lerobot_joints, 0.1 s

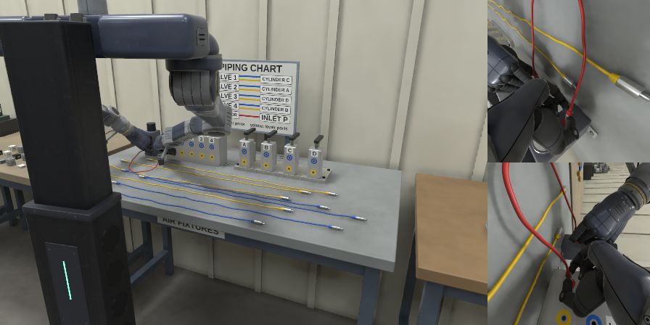R joints -12 61 -89 36 -4 -12 23, 673 163 887, 77 -3 -63, 15 98 14, 2, tips 18 34 106, 18 58 108, 7 45 64, -10 42 57, -21 41 52. L joints 41 74 -109 45 -43 35 29, 694 285 886, 79 9 -60, 18 91 38, 2, tips 18 -34 106, 19 -57 108, 7 -45 63, -10 -43 57, -22 -42 51. Torso joints 648. Base. Camera -701 -522 1366, 92 23 -33, 24 -97 0
{"right_j1.pos": -12.0, "right_j2.pos": 61.1, "right_j3.pos": -88.5, "right_j4.pos": 35.6, "right_j5.pos": -4.1, "right_j6.pos": -11.9, "right_j7.pos": 23.1, "right_grip.pos": 2, "right_thumb_x.pos": 17.8, "right_thumb_y.pos": 34.2, "right_thumb_z.pos": 105.7, "right_index_x.pos": 18.3, "right_index_y.pos": 58.2, "right_index_z.pos": 107.8, "right_middle_x.pos": 6.6, "right_middle_y.pos": 44.6, "right_middle_z.pos": 63.6, "right_ring_x.pos": -9.8, "right_ring_y.pos": 42.2, "right_ring_z.pos": 56.7, "right_little_x.pos": -21.4, "right_little_y.pos": 41.1, "right_little_z.pos": 51.6, "left_j1.pos": 40.6, "left_j2.pos": 73.9, "left_j3.pos": -108.9, "left_j4.pos": 44.9, "left_j5.pos": -43.4, "left_j6.pos": 34.9, "left_j7.pos": 28.8, "left_grip.pos": 2, "left_thumb_x.pos": 18.4, "left_thumb_y.pos": -33.8, "left_thumb_z.pos": 106.2, "left_index_x.pos": 18.6, "left_index_y.pos": -57.4, "left_index_z.pos": 108.2, "left_middle_x.pos": 6.7, "left_middle_y.pos": -44.7, "left_middle_z.pos": 63.1, "left_ring_x.pos": -9.9, "left_ring_y.pos": -42.9, "left_ring_z.pos": 56.6, "left_little_x.pos": -21.9, "left_little_y.pos": -42.1, "left_little_z.pos": 51.1, "t1.pos": 648.2, "forward.pos": 0.0, "left.pos": 0.0, "turn_left.pos": 0.0}

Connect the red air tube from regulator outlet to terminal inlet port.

{"right_j1.pos": -12.2, "right_j2.pos": 61.2, "right_j3.pos": -88.5, "right_j4.pos": 35.1, "right_j5.pos": -4.0, "right_j6.pos": -11.6, "right_j7.pos": 23.1, "right_grip.pos": 0, "right_thumb_x.pos": 17.8, "right_thumb_y.pos": 37.5, "right_thumb_z.pos": 104.4, "right_index_x.pos": 19.1, "right_index_y.pos": 53.9, "right_index_z.pos": 105.7, "right_middle_x.pos": 6.6, "right_middle_y.pos": 44.7, "right_middle_z.pos": 63.6, "right_ring_x.pos": -10.2, "right_ring_y.pos": 41.7, "right_ring_z.pos": 56.8, "right_little_x.pos": -21.0, "right_little_y.pos": 41.1, "right_little_z.pos": 51.4, "left_j1.pos": 40.3, "left_j2.pos": 73.9, "left_j3.pos": -108.7, "left_j4.pos": 44.5, "left_j5.pos": -43.3, "left_j6.pos": 35.0, "left_j7.pos": 28.8, "left_grip.pos": 0, "left_thumb_x.pos": 18.3, "left_thumb_y.pos": -37.9, "left_thumb_z.pos": 104.3, "left_index_x.pos": 19.5, "left_index_y.pos": -52.2, "left_index_z.pos": 105.4, "left_middle_x.pos": 6.7, "left_middle_y.pos": -44.8, "left_middle_z.pos": 63.1, "left_ring_x.pos": -10.1, "left_ring_y.pos": -43.2, "left_ring_z.pos": 56.1, "left_little_x.pos": -21.6, "left_little_y.pos": -42.1, "left_little_z.pos": 51.1, "t1.pos": 648.2, "forward.pos": 0.0, "left.pos": 0.0, "turn_left.pos": 0.0}
